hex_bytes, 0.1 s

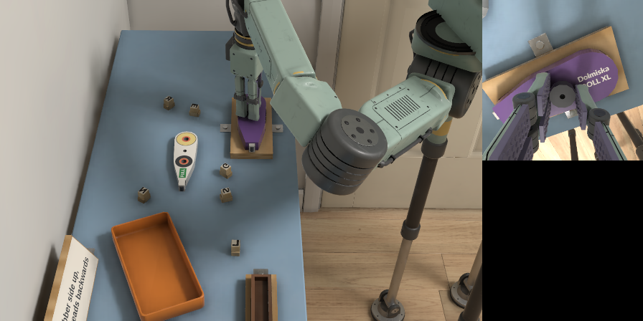R 22 858 1062, 0 100 0, 41 0 91, 25. Camera 914, 0 69 73, 100 0 0

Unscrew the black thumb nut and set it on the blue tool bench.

8008008008008007BAD57
